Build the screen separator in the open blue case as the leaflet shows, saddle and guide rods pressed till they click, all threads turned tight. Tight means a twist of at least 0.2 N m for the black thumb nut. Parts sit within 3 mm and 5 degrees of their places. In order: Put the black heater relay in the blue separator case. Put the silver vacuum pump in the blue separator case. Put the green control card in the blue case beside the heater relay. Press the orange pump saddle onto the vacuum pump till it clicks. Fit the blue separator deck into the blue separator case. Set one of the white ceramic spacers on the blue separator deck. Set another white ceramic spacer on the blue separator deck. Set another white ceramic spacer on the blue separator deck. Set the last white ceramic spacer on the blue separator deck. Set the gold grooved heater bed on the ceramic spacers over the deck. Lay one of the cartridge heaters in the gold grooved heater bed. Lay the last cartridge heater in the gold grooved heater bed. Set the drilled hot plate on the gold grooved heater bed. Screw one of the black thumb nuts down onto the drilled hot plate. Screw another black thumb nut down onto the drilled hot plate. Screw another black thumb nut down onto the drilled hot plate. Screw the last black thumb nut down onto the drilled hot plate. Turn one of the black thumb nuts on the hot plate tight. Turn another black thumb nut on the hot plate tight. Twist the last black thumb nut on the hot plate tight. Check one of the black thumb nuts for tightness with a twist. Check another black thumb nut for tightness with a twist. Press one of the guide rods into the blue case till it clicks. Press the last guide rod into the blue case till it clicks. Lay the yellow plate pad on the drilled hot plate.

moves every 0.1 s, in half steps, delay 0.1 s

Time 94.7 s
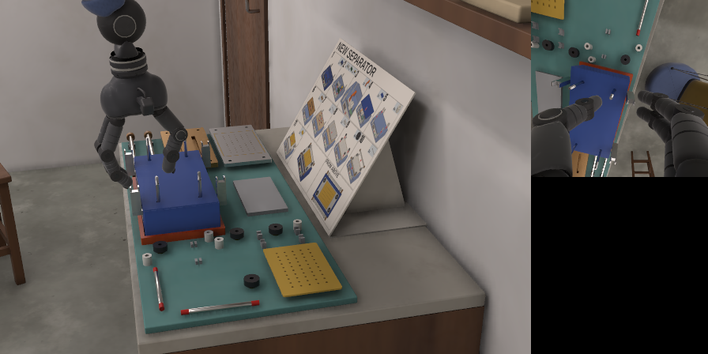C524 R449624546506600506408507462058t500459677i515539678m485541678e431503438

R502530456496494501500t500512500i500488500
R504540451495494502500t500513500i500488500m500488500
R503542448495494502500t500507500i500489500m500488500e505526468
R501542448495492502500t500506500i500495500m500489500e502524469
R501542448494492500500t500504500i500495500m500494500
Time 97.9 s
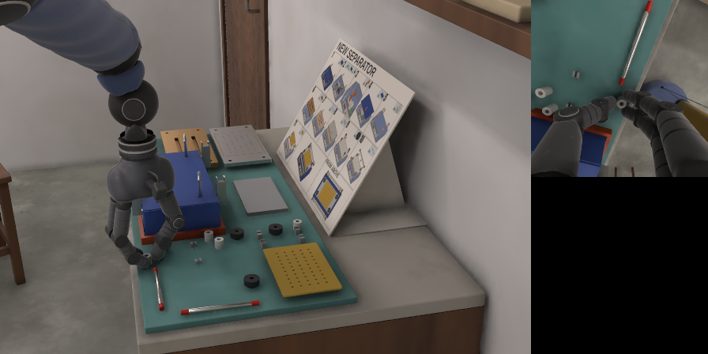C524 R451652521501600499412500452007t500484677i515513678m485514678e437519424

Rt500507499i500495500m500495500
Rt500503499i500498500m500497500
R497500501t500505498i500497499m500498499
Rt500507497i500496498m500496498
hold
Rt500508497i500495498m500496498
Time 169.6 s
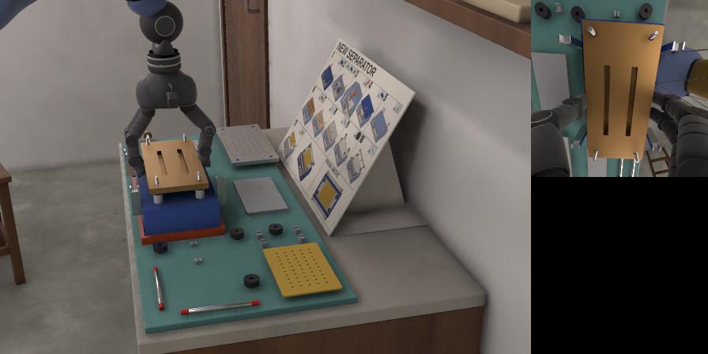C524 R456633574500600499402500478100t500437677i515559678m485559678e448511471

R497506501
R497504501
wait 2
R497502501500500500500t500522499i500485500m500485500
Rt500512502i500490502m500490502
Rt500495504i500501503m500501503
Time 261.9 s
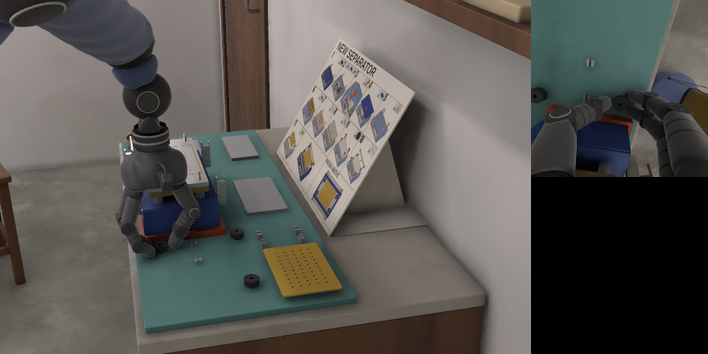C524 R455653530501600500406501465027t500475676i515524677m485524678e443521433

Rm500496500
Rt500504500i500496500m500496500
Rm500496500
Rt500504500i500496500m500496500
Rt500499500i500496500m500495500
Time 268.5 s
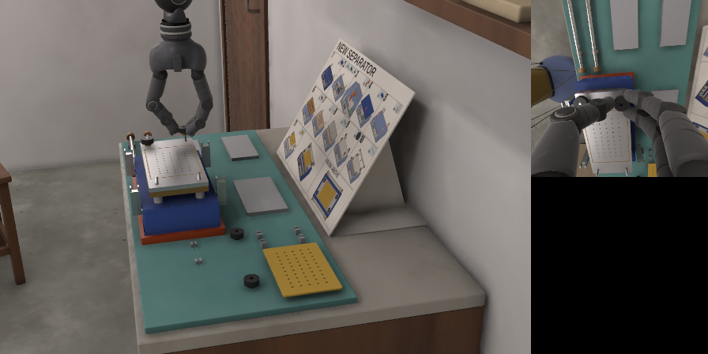C524 R459625601500600498600500509013t500482676i515517677m485517678e430489504

hold
R498498499
hold
R499498502
R499498504
hold
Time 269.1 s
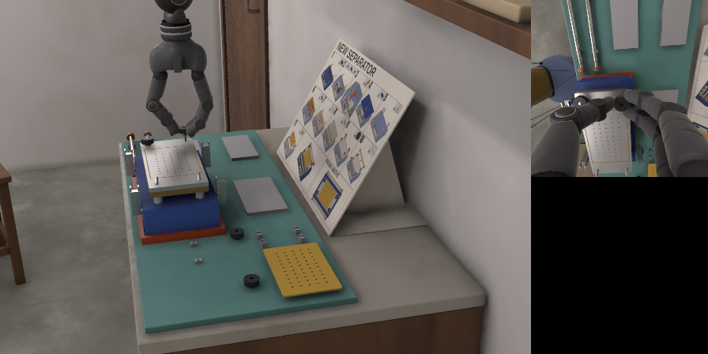C524 R459625601500600498600500509013t500482676i515517677m485517678e430489504

R497498503
hold
R497502501
R497506501
R497508501
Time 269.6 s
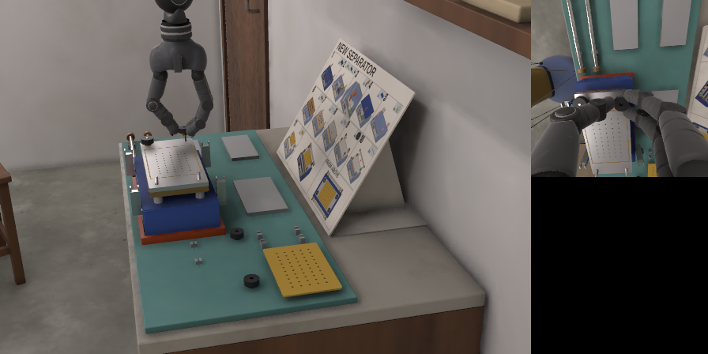C524 R459625601500600498600500509013t500482676i515517677m485517678e430489504

R497506501
R497506501
R497506501
hold
hold
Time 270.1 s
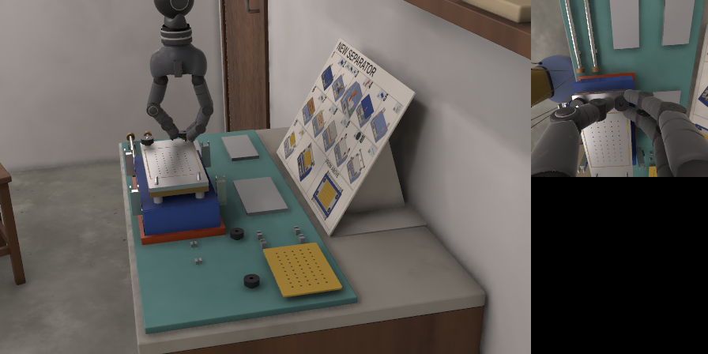C524 R459628600500600498600500509013t500482676i515517677m485517678e431491505

hold
R497498503500542500500
R497498503503584499500
R499500504503604499500
R499498504500606500500e534534488
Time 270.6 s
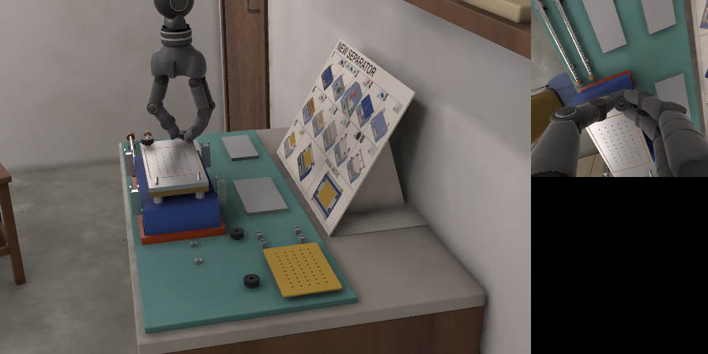C524 R459628601500600499596500471013t500482676i515517678m485518678e435494502

R499498504498606499500
R499500504498606499500
R499500504500604500500
R499498502500604500500e526534492
R499500502498604499500
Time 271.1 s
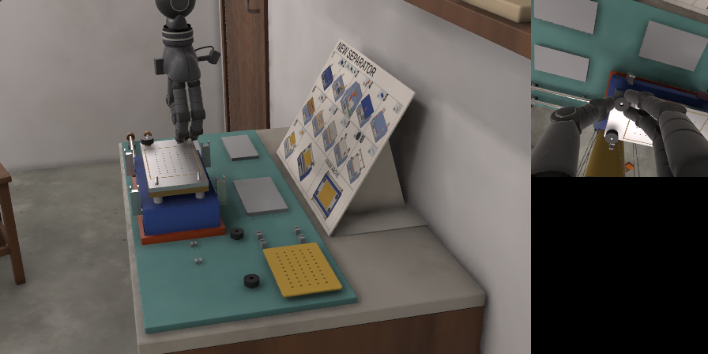C524 R460628601500600500531500405013t500482676i515517678m485517678e443502498

R499500502498606499500
R499500502498606499500
R500500500500604500500e523534493
R498500499500602500500
R498498499498600499500
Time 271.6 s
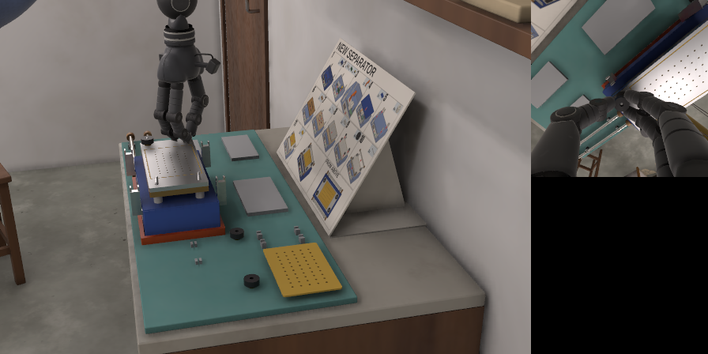C524 R461628601500600500441500419013t500482676i515517678m485517678e449511496

R498500499498600499500e520532496
R498500499498600499500
R496500499500600500500
R496500499500600500500e519530494
R496500499500600500500
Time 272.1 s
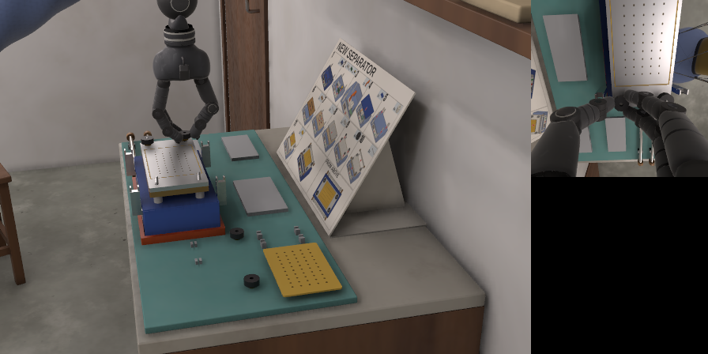C524 R461628601500600500400500497013t500482676i515516677m485517678e454518494

R496500499498602499500
R496500499498600499500e513526498
R496500501500596500500
R496500501500592500500e496494499
R496500501500592500500e493486502
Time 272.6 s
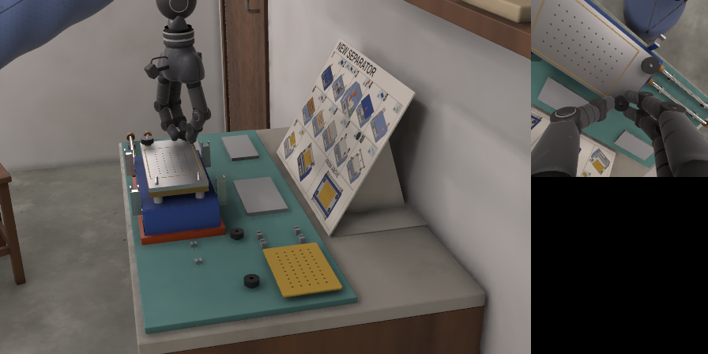C524 R460628600500600500435500576012t500482676i515516677m485517678e457525493

R493498502498594499500
R496500501500598500500e511522498
R496500501500596500500e496494499
R493498502500592500500e493488502
R495500502498590499500t500505498i500496498m500495498
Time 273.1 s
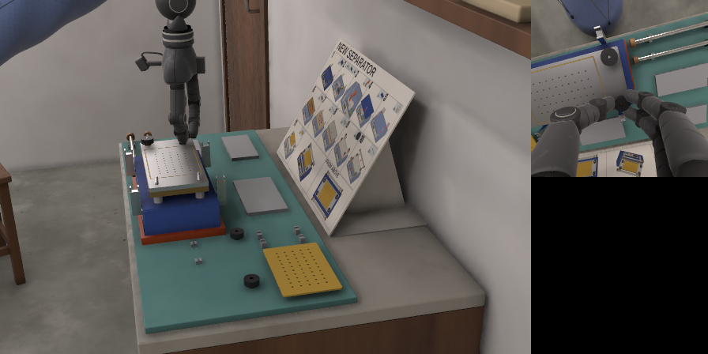C524 R460628600500600499516501599013t500482676i515517678m485517678e456523493

R495500502500594500500t500501500i500499500m500498500e513524498
R495500502500598500500t500499500i500501500m500501500
R495498502500572500500t500498500i500502500m500502500
R497500503500532500500t500496500i500503500m500503500
Ri500503500m500503500
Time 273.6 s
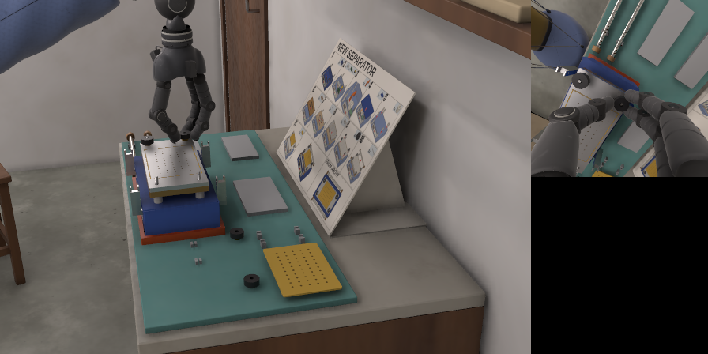C524 R459628600500600500578500562016t500480676i515518678m485519678e458527493

Ri500503500
Rm500502500
R497496501498472499500t500499500i500502500
R500494500500432500500e489480502
R500494500500406500500t500499500
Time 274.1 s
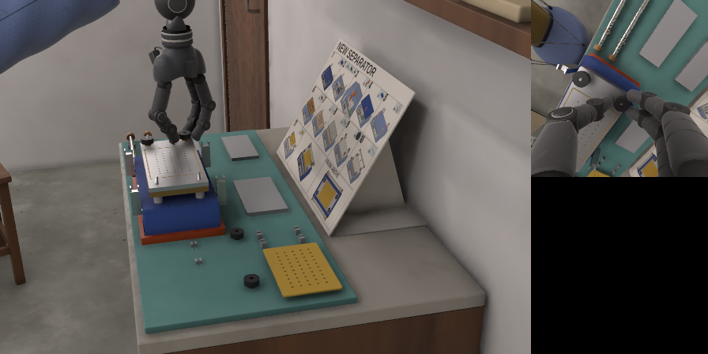C524 R459628600500600499569501572023t500477676i515522678m485522678e458526493

R500494500501400498500
R499496502500400500500e489478501
R499498502500400500500i500501500
R499498502500400500500e487476502
R499498502502400501500
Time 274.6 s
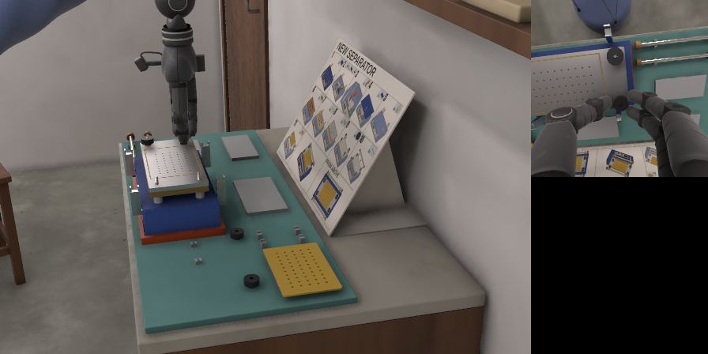C524 R460627600501600499486501599024t500476676i515522678m485522678e455519494

R499496502502400501500e485476501
R499496502500400500500
R499498504500400500500
R501498504500400500500e483474507
R499498504502400501500
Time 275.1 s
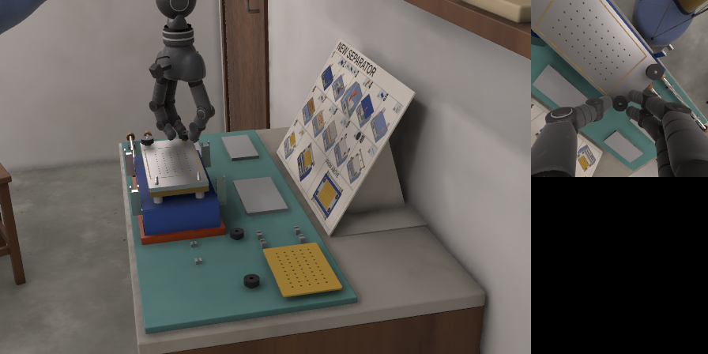C524 R460627600500600500413500549024t500476676i515523678m485522678e450513495

R497496503500400500500
R497498503500398500500e480472510
R499498504500398500500
R497496503502396501500
R497498503502396501500e477472511
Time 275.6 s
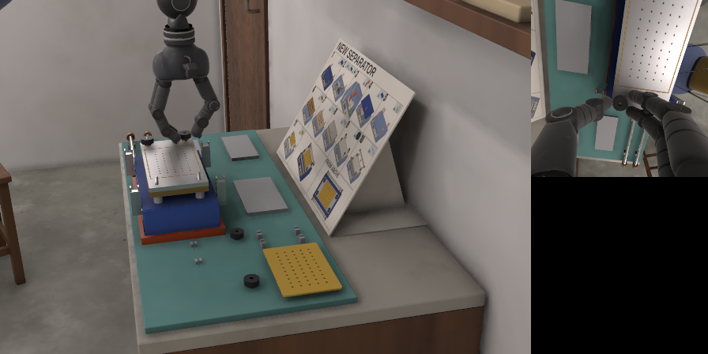C524 R460627601500600499408499460024t500476676i515523678m485522678e444505497

R497498501502396501500
R495496502500396500500
R495496502500396500500e473470516
R497498503500396500500
R497498503502394501500e469470517
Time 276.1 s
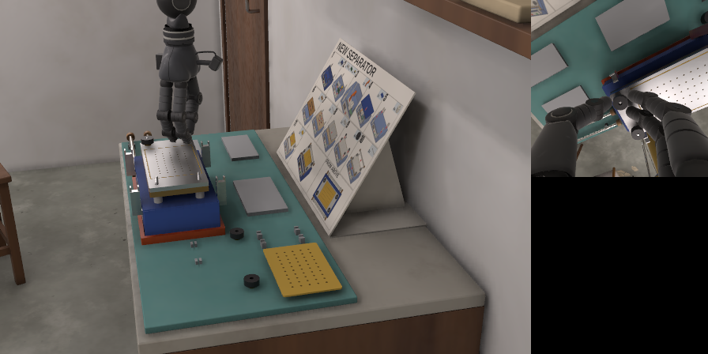C524 R460627601500600499479499402024t500476676i515523678m485522678e437496501

R496498501502394501500
R496496499502396501500
R496498501500396500500
R496498501500396500500e466472524
R497496501502396501500
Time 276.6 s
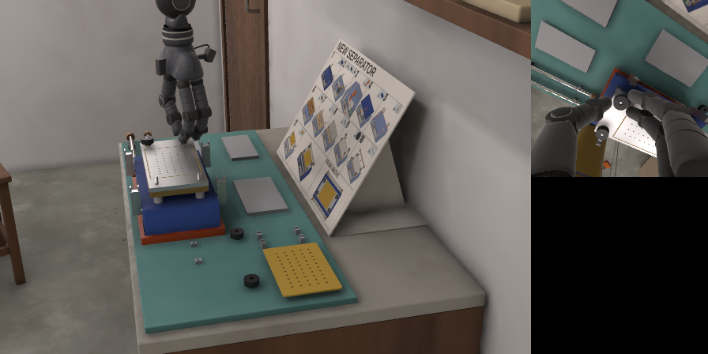C524 R459628601500600498568499427024t500476676i515523678m485522678e429488506

R496496499502396501500t500504500i500496500m500494499
R496498499502392501500e464474526
R496498501500408500500t500504500m500495500
R496498501500448500500t500504500i500496500m500495500
Rt500504500i500496500m500501500
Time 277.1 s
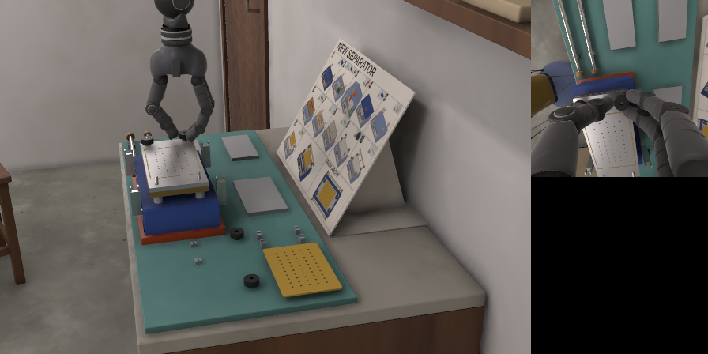C524 R459627600500600498600500505016t500480676i515520678m485518678e418481512

R497498501t500504500i500501500
Rt500502499i500499499m500497499
R497498503501516498500t500504498i500496499m500494499
R498498506501556498500t500505497i500494498m500493498
R498498506500592500500t500505498
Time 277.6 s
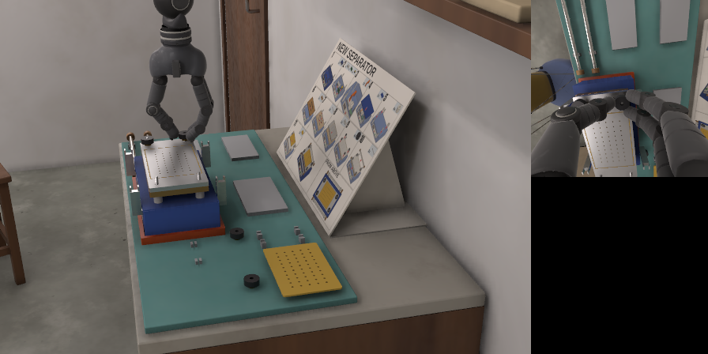C524 R459627600500600499600500499014t500482676i515519678m485518678e418480512

R498500506500606500500t500505498m500492497
R498498506498608499500t500507497i500495498m500492497e539532484
R499498504498608499500i500495498
R499498504498608499500
R501498503500608500500e539534484
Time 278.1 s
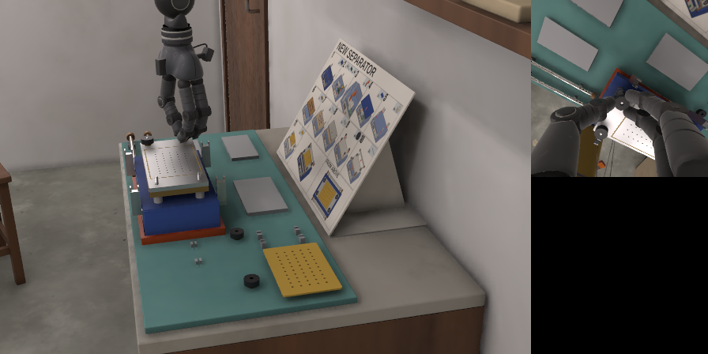C524 R459627601500600499557499418013t500482676i515518677m485517678e428488506

R501498503501608498500t500507498
R499498502499608497500
R499498502498606499500
R500498500500604500500e532536488
R500500500500602500500
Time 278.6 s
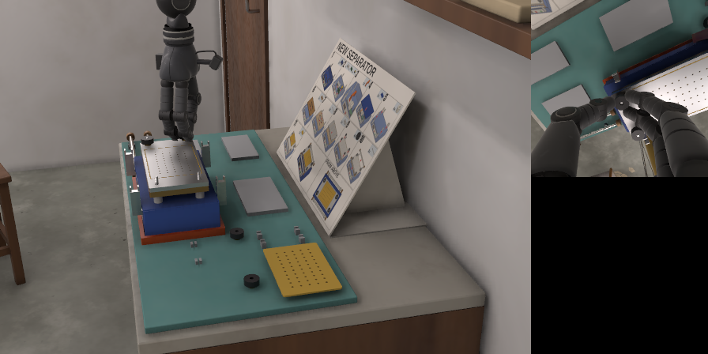C524 R460627601500600499464499407013t500482676i515518677m485517678e438496501

R498498499498602499500
R498498499498604499500e529534491
R498500499498604499500
R498498499500602500500e525532490
R497498497500602500500
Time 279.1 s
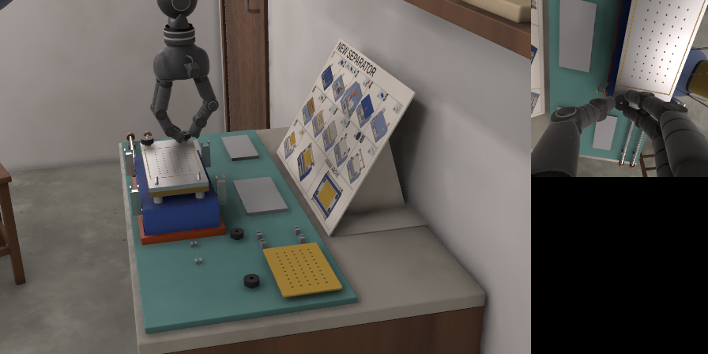C524 R461627601500600499404500473013t500482676i515518677m485517678e445505497

R497498497498604499500
R496500499497604501500e523534495
R496500499499602502500
R494498498500600500500
R494500498498600499500e518530496
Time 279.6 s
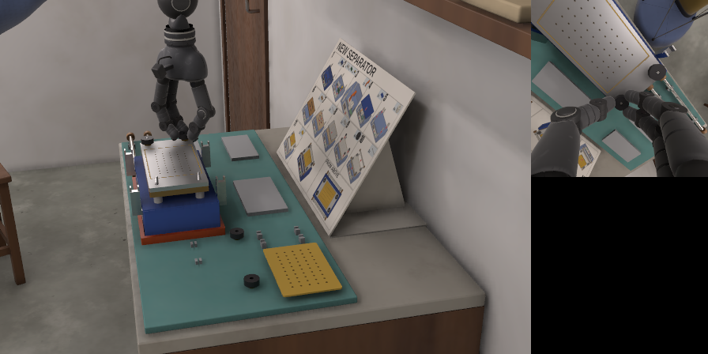C524 R461627600500600500421500562013t500482676i515518677m485517678e450513494

R494500500498600499500
R494498500498598499500e516526497
R494500500500598500500
R493500502500598500500e515526499
R493500502500598500500t500507497i500496499m500494498
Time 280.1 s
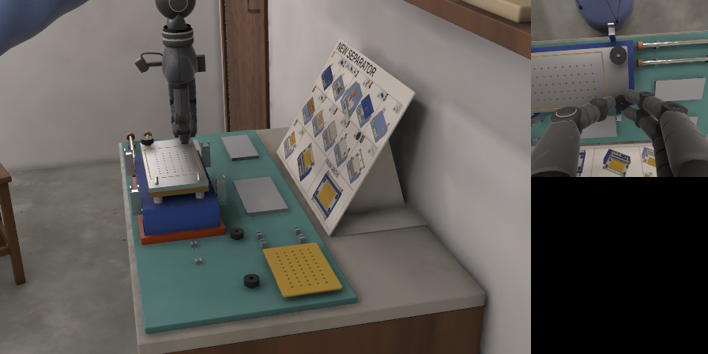C524 R460627600500600500499500600013t500482676i515518677m485517678e455520493

R492500504498598499500t500503499i500498500m500497499
R495500502498600499500t500499500i500501500m500501500e514526503
R494500504500582500500t500498500i500502500m500502500
R495500502500542500500t500497500i500503500m500503500
Rt500496500i500504500m500503500
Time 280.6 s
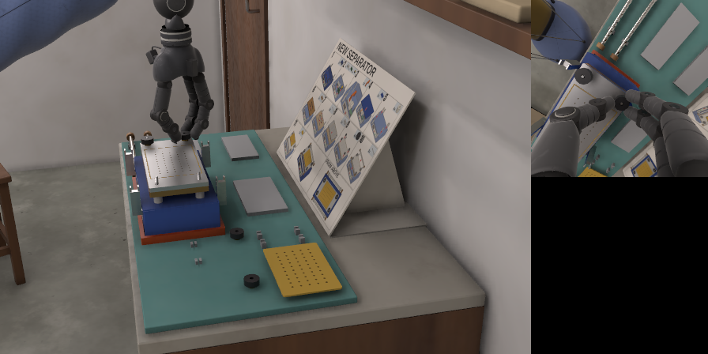C524 R459627600501600500572500570016t500480676i515519677m485519678e458526492

R497498501t500497500
R497498501500500500500
Rt500499500i500499500m500501500
Rt500499500i500499500m500501500
R499498504500482500500i500500501
R499496504500444500500t500499500m500501500
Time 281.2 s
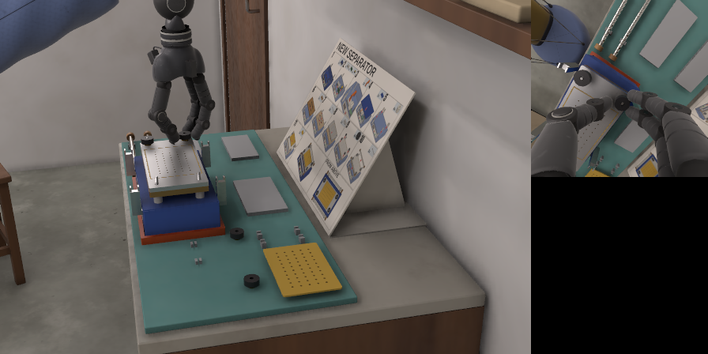C524 R459628600500600500573500569022t500477676i515522677m485522678e458526492

R501496503500414500500e489480507
R500496500500404500500
R499496502500402500500e486476504
R499498502500400500500
R499498502500400500500e485476506
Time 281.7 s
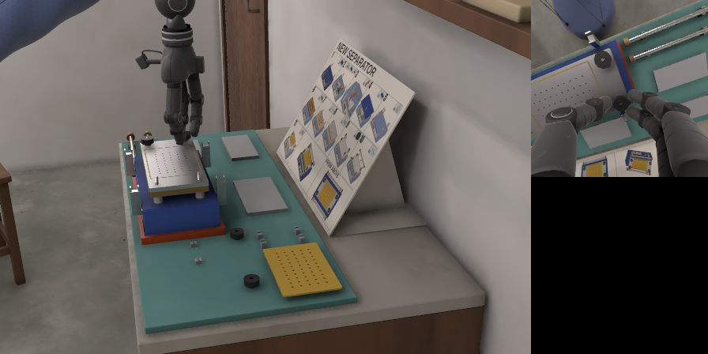C524 R460628600500600499511501599024t500476676i515523678m485523678e455521493

R500498500500402500500
R499496502500400500500
R499496502500398500500e485474506
R499498504500398500500
R499498504500398500500e483472507
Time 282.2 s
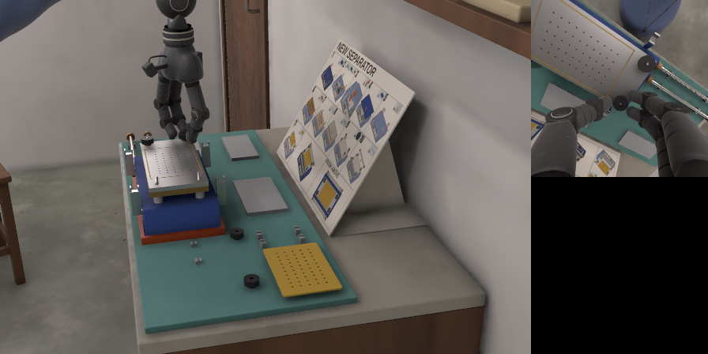C524 R460627600500600499428501569024t500476676i515523678m485523678e451514495

R499498504502396501500
R499498504502396501500e481474506
R497498503500398500500
R497496503500398500500
R497496503500398500500e478472509
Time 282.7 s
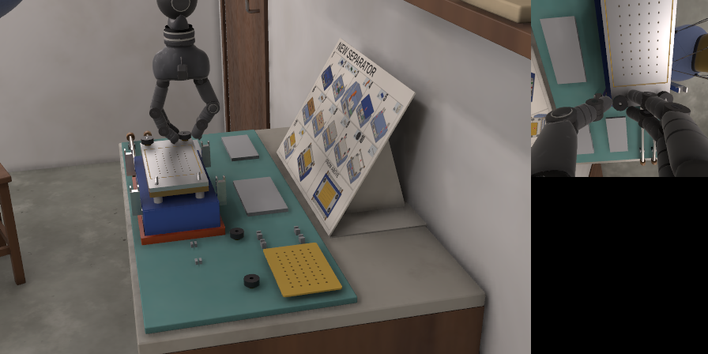C524 R460628601500600499402500483024t500476676i515523678m485523678e446506497

R497498503502398501500
R497498503502398501500e475470512
R497498501500396500500
R496496501500396500500
R495498502502398501500
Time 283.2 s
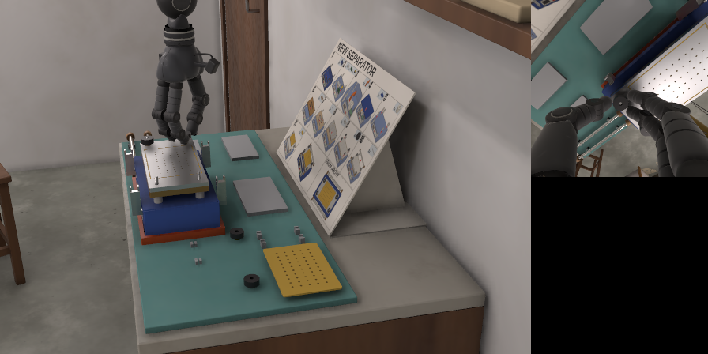C524 R460628601500600499456499410024t500476676i515523678m485523678e439498500

R497498503502398501500e472472514
R496498501500396500500
R496496501500396500500
R496496501502398501500
R497498501502396501500e468472519
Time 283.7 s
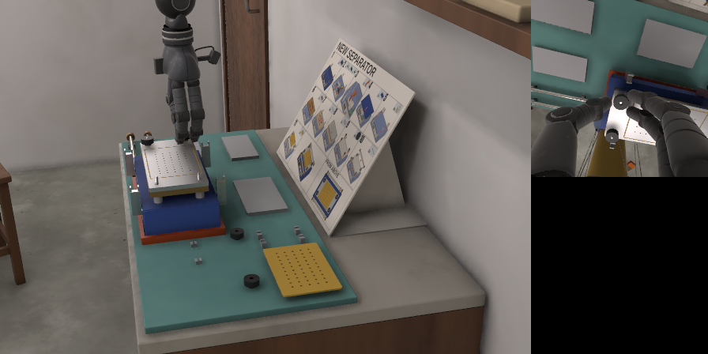C524 R460628601500600499546499411024t500476676i515523678m485523678e431490505

R498498499502394501500i500498500m500499500
R496496501500394500500t500504500i500494500m500495500
R496496501500394500500
R496498501500412500500t500504500i500494500m500495500
R496498499502452501500t500504500i500500499m500500499
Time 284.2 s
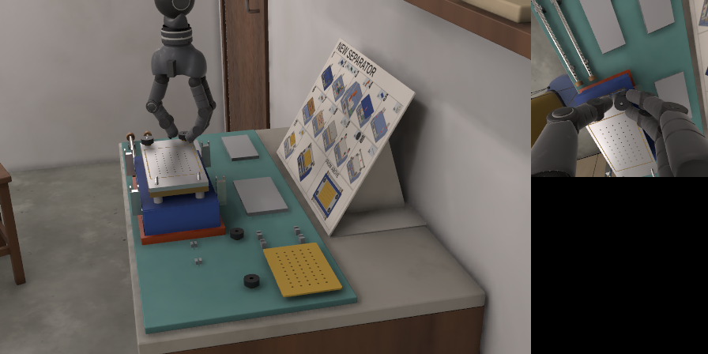C524 R459627601500600499599500487019t500479676i515519679m485520678e421482511

Rt500504500
Rt500504500m500501500
Rt500501499i500495499m500497500
R497498503498520499500t500504498i500492498m500494499
R499498504498562499500t500507496i500490497m500491497e518516496
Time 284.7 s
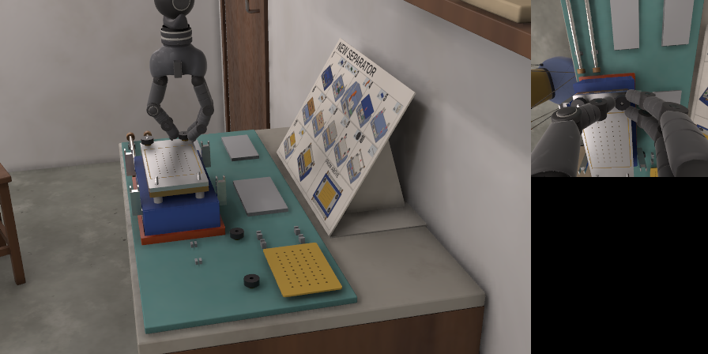C524 R459627600500600500600500508015t500482677i515519678m485520678e420481511

R498500506499594497500
R499498504499606497500i500493498m500493498
R499498504500608500500t500507498
R499498504500608500500e543534479
R499498504500608500500
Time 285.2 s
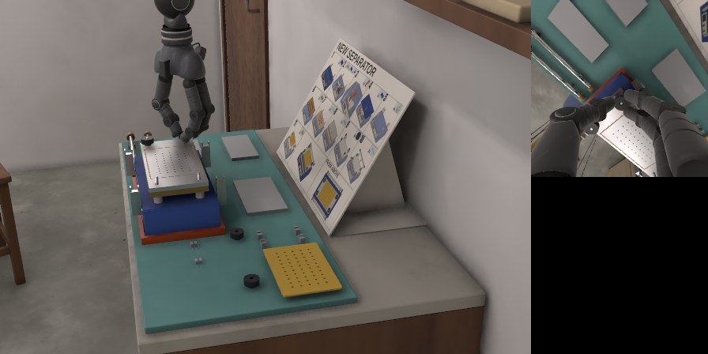C524 R459628601500600499577499436013t500482676i515517678m485518678e427487507

R499498504498606499500
R499500502498604499500e534536486
R499498502498604499500
R499498502498604499500
R500500500500602500500e532534488
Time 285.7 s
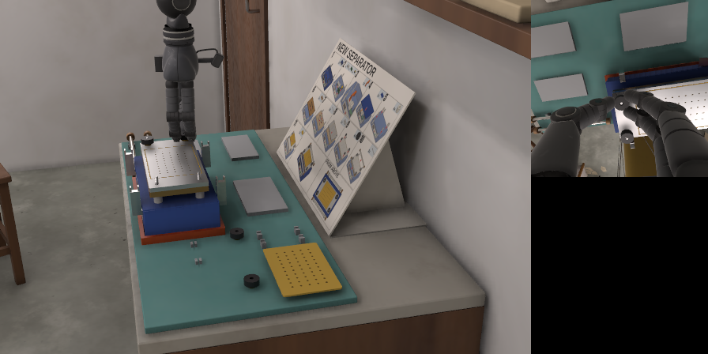C524 R460627601500600499492499400013t500482676i515517678m485518678e436495502

R500500500500602500500
R498498499498604499500
R498500499498604499500e529536491
R498500499498604499500
R498498499498602499500
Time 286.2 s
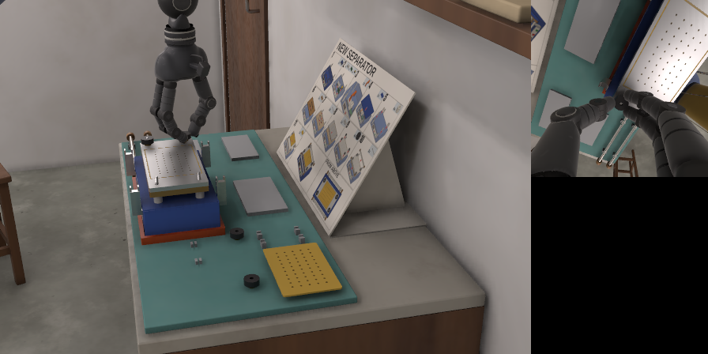C524 R461628601500600500415499448013t500481676i515516678m485517678e444504498

R498500499498602499500e524532491
R496500499498604499500
R496498499498604499500e522530491
R496500499500602500500
R496500499500602500500e520530492
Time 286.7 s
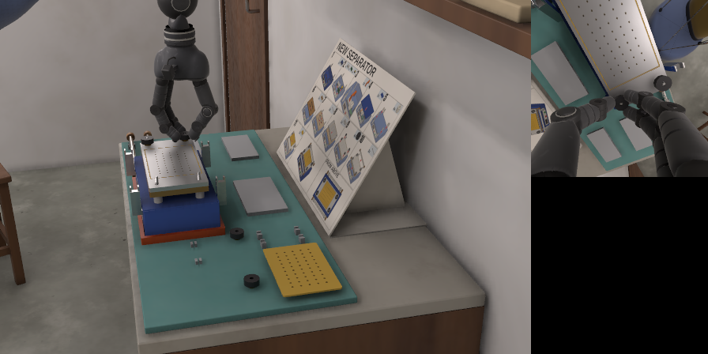C524 R461627600500600499408500538013t500481676i515516678m485517678e450512495

R496500499498600499500
R496500501498598499500
R496500501498598499500e518530498
R494500500498600499500
R494500500498600499500e515526499
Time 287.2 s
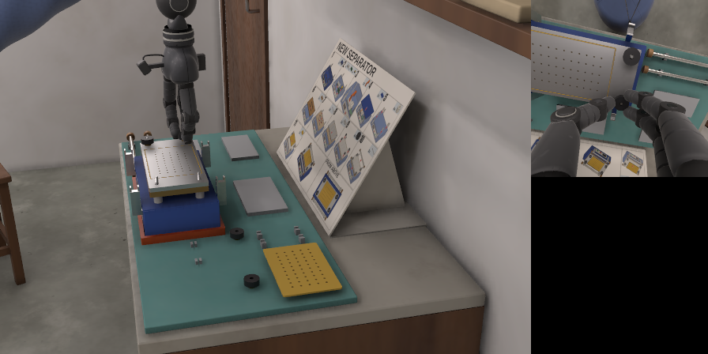C524 R460627600500600500473500596013t500482676i515517678m485517678e454519493

R496500501500598500500t500507497i500495498m500495498
R495498502500596500500t500503499i500498499m500498499
R495500502498594499500t500499500i500501500m500501500e508516503
R495500502498580499500t500498500i500502500m500502500e489482507
R495498502498546499500t500496500i500503500m500503500
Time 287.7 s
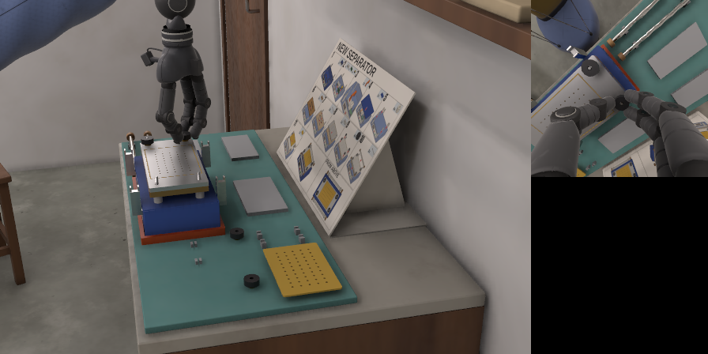C524 R459628600500600500558500582014t500481676i515518678m485518678e457525493

R497498501500516500500t500496500i500504500m500504500
hold
Ri500503500
R497496501501488498500e497492503
R497496503501452498500
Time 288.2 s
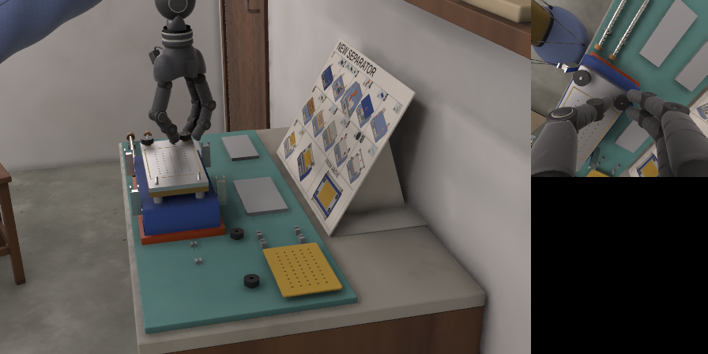C524 R459628600500600499573501568023t500477676i515522678m485523678e456522493

R499494504500418500500e488478504
R501496503500402500500t500499500
R502496501500402500500e486476504
R499498502500402500500
R499498502500402500500e484476505
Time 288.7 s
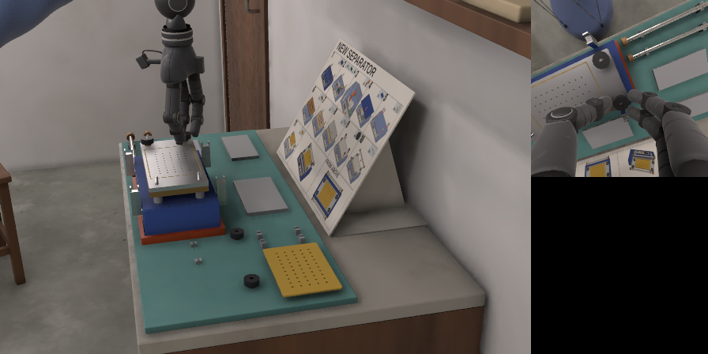C524 R460627600500600499515501599024t500476676i515523678m485523678e453516494

R499498502500400500500
R499496502500400500500e482474504
R499498502502398501500
R499498504502396501500e482472509
R499498504500396500500
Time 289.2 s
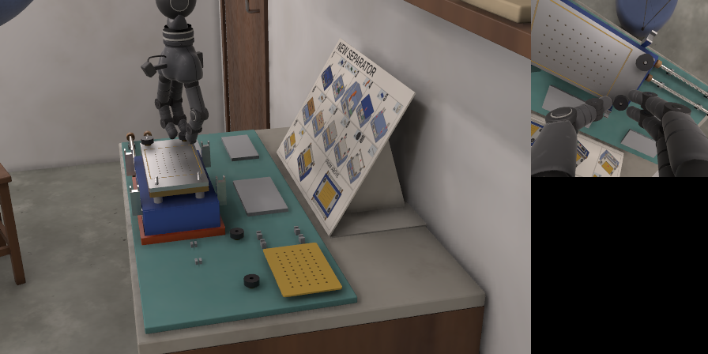C524 R460627600500600500431500572025t500476676i515523678m485523678e448509495

R497496503500398500500
R497498501500398500500e477474511
R499498504502398501500
R497496503502396501500e474470514
R497498503500396500500
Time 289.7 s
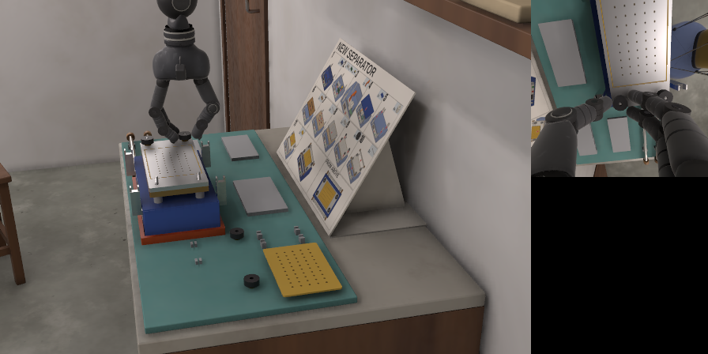C524 R460627601500600499401500487025t500476676i515523678m485523678e442501498

R497496503501396498500
R497498503502398501500e473474516
R497498501500398500500
R495498502500396500500
R495496502502396501500e470474519
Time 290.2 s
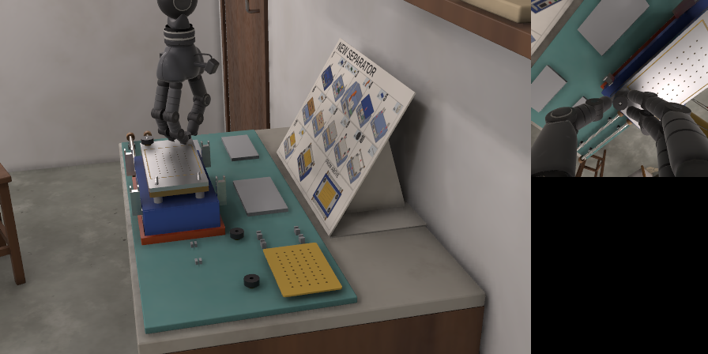C524 R460628601500600499452499412025t500476676i515523678m485523678e434493503

R496498501502396501500
R496498501500394500500
R497496503500392500500e466472526
R497496503502392501500
R497496501502392501500
